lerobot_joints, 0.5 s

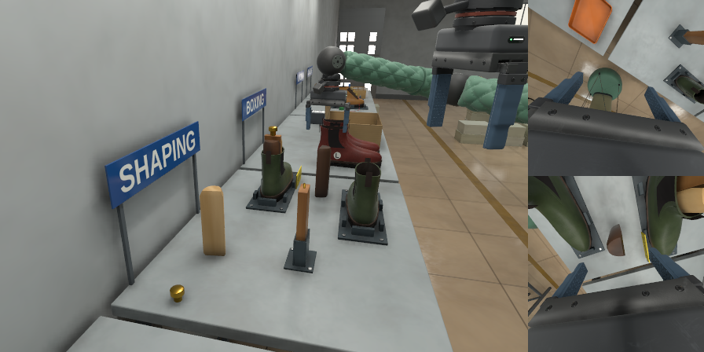R joints 109 88 -97 101 93 -101 -52, 615 -717 246, 0 0 -100, 90 -44 0, 110. L joints 113 28 -87 108 -67 97 -98, 641 -27 402, 0 0 -100, 0 -100 0, 110. Torso joints 577. Camera 950 390 502, -11 -93 -35, -99 11 0
{"right_j1.pos": 109.4, "right_j2.pos": 88.4, "right_j3.pos": -97.4, "right_j4.pos": 100.8, "right_j5.pos": 92.5, "right_j6.pos": -101.1, "right_j7.pos": -51.6, "right_grip.pos": 100, "left_j1.pos": 112.8, "left_j2.pos": 27.8, "left_j3.pos": -86.7, "left_j4.pos": 107.5, "left_j5.pos": -66.7, "left_j6.pos": 96.7, "left_j7.pos": -98.2, "left_grip.pos": 100, "t1.pos": 577.0}

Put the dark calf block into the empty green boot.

{"right_j1.pos": 108.0, "right_j2.pos": 88.8, "right_j3.pos": -97.9, "right_j4.pos": 101.4, "right_j5.pos": 91.9, "right_j6.pos": -99.7, "right_j7.pos": -50.1, "right_grip.pos": 61, "left_j1.pos": 112.8, "left_j2.pos": 27.8, "left_j3.pos": -86.7, "left_j4.pos": 107.5, "left_j5.pos": -66.7, "left_j6.pos": 96.7, "left_j7.pos": -98.2, "left_grip.pos": 100, "t1.pos": 576.9}
